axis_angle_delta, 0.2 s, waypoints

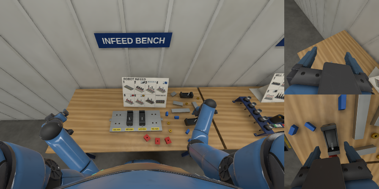R 460 -462 97, 0 0 -100, 100 7 0, 80. L 393 507 325, 58 55 -60, 71 -70 5, 94. Base. Camera 105 -2 911, 61 -2 -80, -3 -100 0

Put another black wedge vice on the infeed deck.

right position: 0.0 -0.1 -2.3; rotation: -0.27 -0.52 -0.81 0.1
left position: 0.0 0.0 0.0
base: 0.0 0.0 0.0
